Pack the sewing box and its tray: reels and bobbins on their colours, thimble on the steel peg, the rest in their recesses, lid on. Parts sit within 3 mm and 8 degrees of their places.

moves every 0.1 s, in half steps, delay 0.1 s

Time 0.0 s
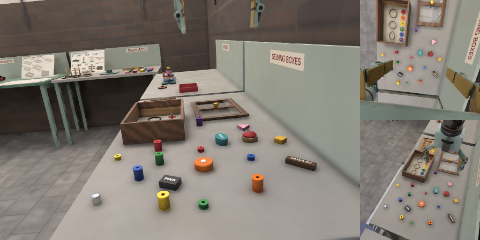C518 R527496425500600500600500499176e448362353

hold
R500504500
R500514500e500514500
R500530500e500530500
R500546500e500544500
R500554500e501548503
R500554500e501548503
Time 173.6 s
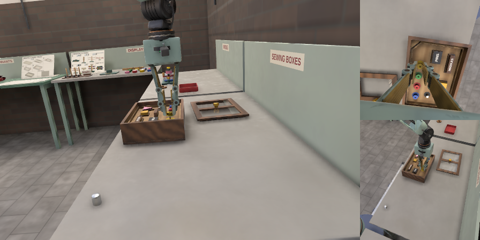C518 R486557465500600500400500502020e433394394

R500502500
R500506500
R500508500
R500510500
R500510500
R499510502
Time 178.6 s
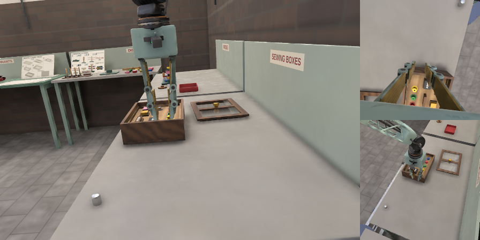C518 R483550430500600500400500502037e430389358

R451510409
R448512404
R445512401
R445512401
R445512401
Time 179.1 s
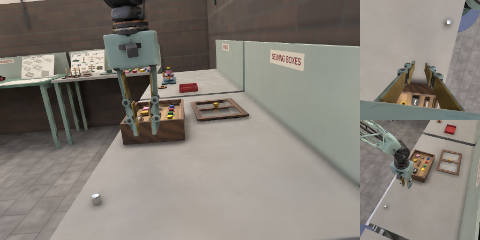C518 R470553406501600502400501502037e423379346

R445512402
R445512402
R447514403
R448518404
R448522406
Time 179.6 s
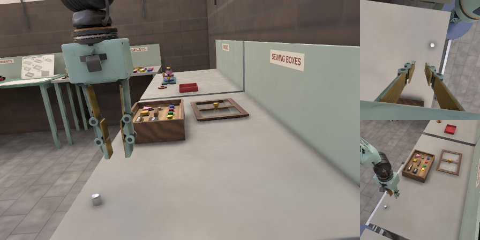C518 R457557381501600502400501502037e417372333

R454526417
R463530433
R478530457
R489526479
R496518492
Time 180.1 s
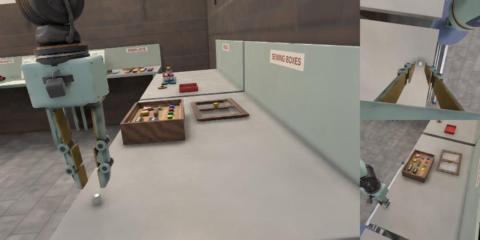C518 R448563363501600501400501502037e416370328

R499510497
R500504500
hold
hold
hold
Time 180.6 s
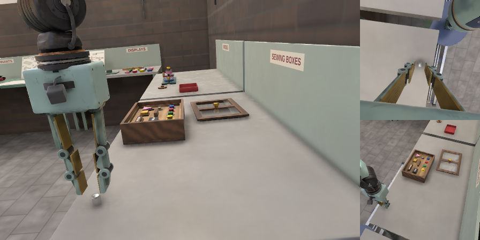C518 R448565363500600500400500502037e418371330

R502508501
R501518503
R501528503
R500532500
R500524500
R500514500
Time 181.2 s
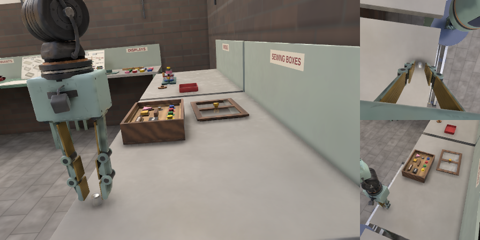C518 R448570363500600500400500502037e422374335

R500504500
hold
hold
R500500500500500500473
hold
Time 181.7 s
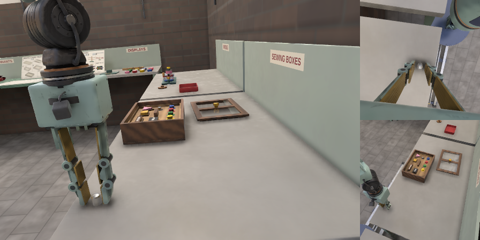C518 R448572363500600500400500502037e423375336

hold
hold
hold
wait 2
R500496500
R500488500
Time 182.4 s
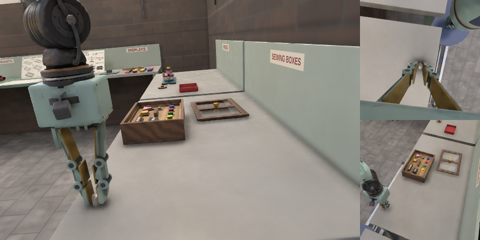C518 R448572363500600500400500502018e423375336

R501472503
R503458510
R507442533500496500500
R512434558500492500500
R517442585497486501500
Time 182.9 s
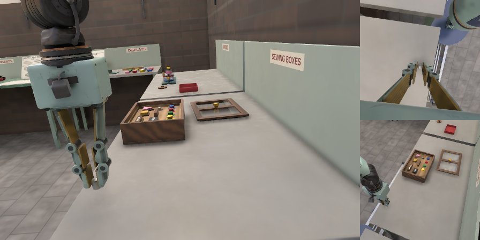C518 R449562367501600500400501500018e417371331

R522456602499482502500
R524472614499480502500
R525480616502480501500
R525490616504480500500
R525492616504478500500
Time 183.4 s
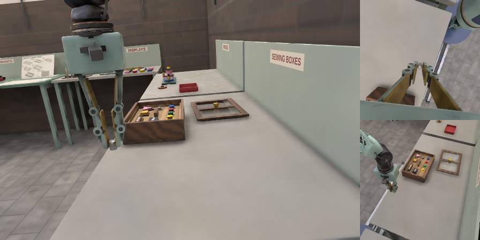C518 R454552394500600497401499484018e413372337

R524494618506478500500
R524494618504478500500
R525494616504480500500
R525492616504480500500
R527494617504478500500
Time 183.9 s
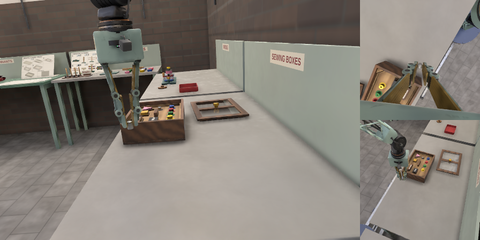C518 R460550426500600498406499465018e417383356

R526494619504478500500
R525494616504480500500
R525492616504480500500
R525494616505478498500
R524494618505478498500
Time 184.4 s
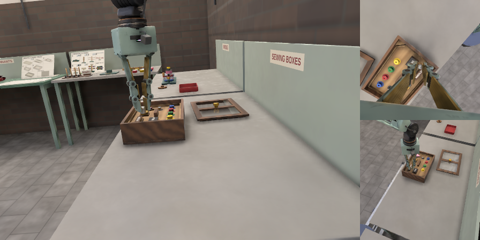C518 R465548453499600498414498449018e420392369

R525496616505478498500
R525498616504480500500
R524504618504480500500
R525510616504482500500
R523524603505488498500
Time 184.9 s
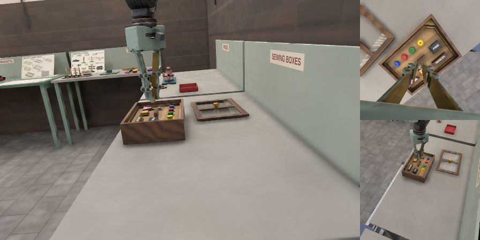C518 R471546483499600498425498434018e424409387

R520534584505492498500
R511538555
R505534527
R501526509
R502516501
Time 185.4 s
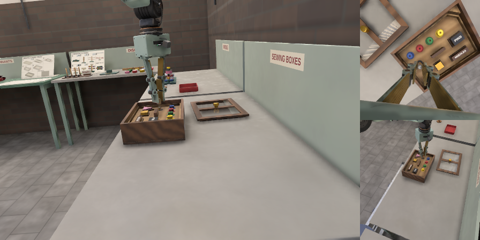C518 R473554498500600499428499430018e427426400

hold
hold
R500502500
hold
hold
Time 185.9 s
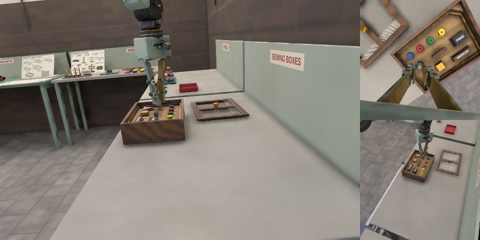C518 R474555498500600500428500431018e427426399

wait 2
R500504500
R498508499
R498512499
R500510500
R500510500
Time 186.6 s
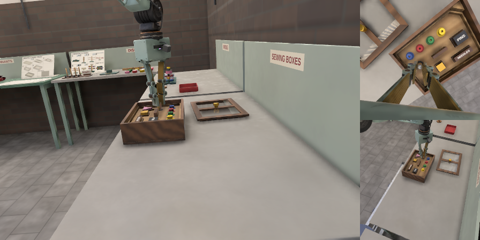C518 R473557498500600500428500431018e427426400

R500508500
R500508500
R500508500
R500510500
R500508500
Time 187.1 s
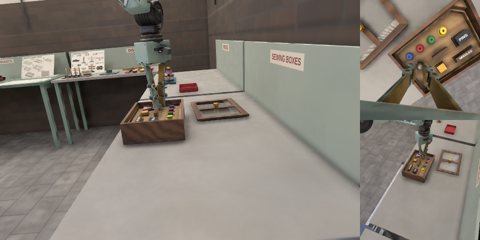C518 R474559498500600500428500431018e428427400

hold
hold
R500502500500500500515
hold
hold
hold
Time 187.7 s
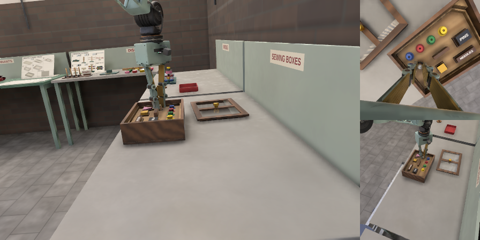C518 R474560498500600500428500431023e428427400

hold
hold
R500498500
R500494500
R500488500
R500480500
